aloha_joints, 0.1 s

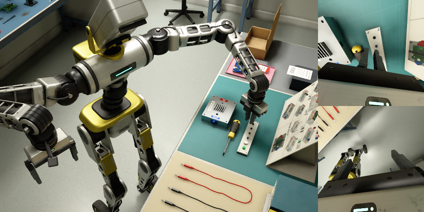R joints 10 111 12 112 118 -102 25, 310 -394 1199, 0 0 -100, 0 -100 0, 110. L joints 88 69 -105 89 90 -73 105, 438 415 921, -1 0 -100, 100 -9 -1, 16. Torso joints 473. Base. Camera 936 -515 2005, -54 45 -71, 65 76 -2
[1.531, 1.203, -1.836, 1.556, 1.566, -1.272, 1.836, 0.14, 0.177, 1.935, 0.215, 1.957, 2.064, -1.781, 0.445, 1.00, 0.473, 0.000, 0.000, 0.000]

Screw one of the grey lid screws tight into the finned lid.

[1.495, 1.148, -1.830, 1.472, 1.567, -1.243, 1.965, 0.14, 0.180, 1.934, 0.214, 1.958, 2.064, -1.783, 0.446, 1.00, 0.473, 0.000, 0.000, 0.000]
